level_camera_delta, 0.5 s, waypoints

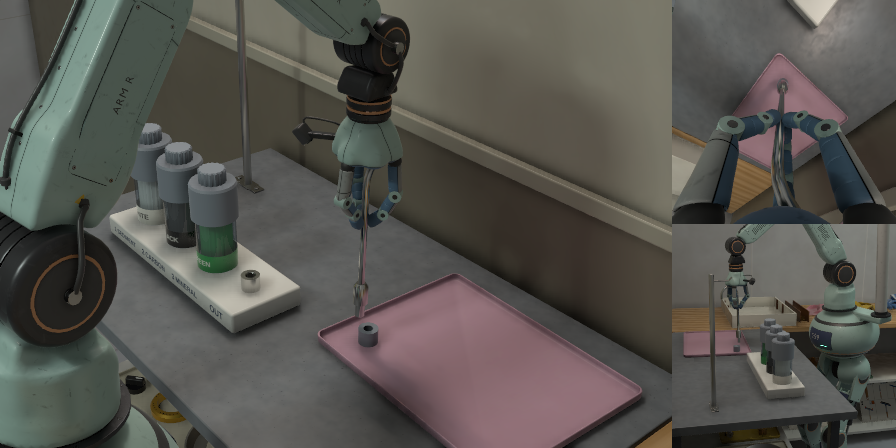R 43 616 1127, -2 100 -2, 68 3 73, 3, tips 0 -13 146, 5 3 145, -8 5 146. Base. Camera 1647, 0 49 87, 100 0 0

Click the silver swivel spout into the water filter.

R478494510501456501504t500517490i481489486m520485484 B500500500
